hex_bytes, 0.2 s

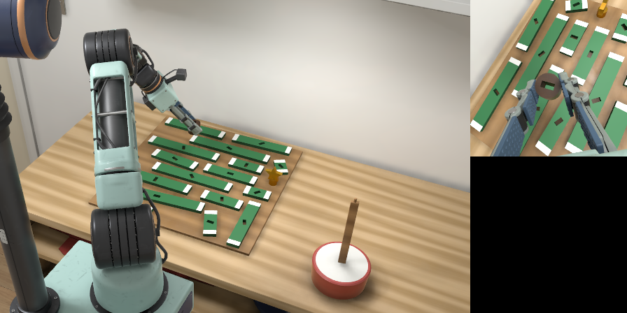R -85 965 1389, 55 81 19, 32 0 -95, 34. Base. Camera 1105, 2 61 79, 100 -4 0

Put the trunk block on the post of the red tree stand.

918A047D870C7FC976D19800800800
